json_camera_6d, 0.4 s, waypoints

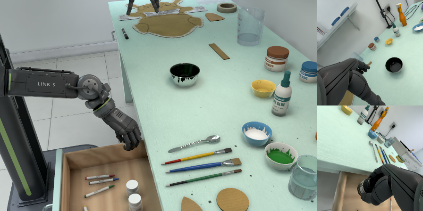R -90 105 942, 5 81 58, 93 18 -33, 29, tips 13 18 104, 18 61 105, 3 59 105, -10 54 102, -23 55 92. L -56 -329 1107, 4 81 58, -98 15 -15, 81, tips 13 10 103, 18 -89 104, 3 -90 105, -11 -90 102, -24 -88 86. Camera 749, -4 -81 -58
{"right": {"position": [-0.090, 0.105, 0.942], "rotation": [0.370, -0.554, 0.746, 0.928, 0.181, -0.326], "gripper": 0.029, "thumb": [0.013, 0.018, 0.104], "index": [0.018, 0.061, 0.105], "middle": [0.003, 0.059, 0.105], "ring": [-0.010, 0.054, 0.102], "little": [-0.023, 0.055, 0.092]}, "left": {"position": [-0.056, -0.329, 1.107], "rotation": [0.208, 0.562, -0.801, -0.977, 0.151, -0.148], "gripper": 0.081, "thumb": [0.013, 0.010, 0.103], "index": [0.018, -0.089, 0.104], "middle": [0.003, -0.090, 0.105], "ring": [-0.011, -0.090, 0.102], "little": [-0.024, -0.088, 0.086]}}

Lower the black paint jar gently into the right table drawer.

{"right": {"position": [-0.097, 0.141, 0.953], "rotation": [0.374, -0.551, 0.746, 0.926, 0.182, -0.330], "gripper": 0.014, "thumb": [0.015, 0.032, 0.101], "index": [0.017, 0.050, 0.103], "middle": [0.003, 0.055, 0.104], "ring": [-0.010, 0.055, 0.102], "little": [-0.023, 0.057, 0.092]}, "left": {"position": [-0.056, -0.329, 1.108], "rotation": [0.209, 0.561, -0.801, -0.977, 0.152, -0.148], "gripper": 0.081, "thumb": [0.013, 0.010, 0.103], "index": [0.018, -0.089, 0.104], "middle": [0.003, -0.090, 0.105], "ring": [-0.011, -0.090, 0.102], "little": [-0.024, -0.088, 0.086]}}
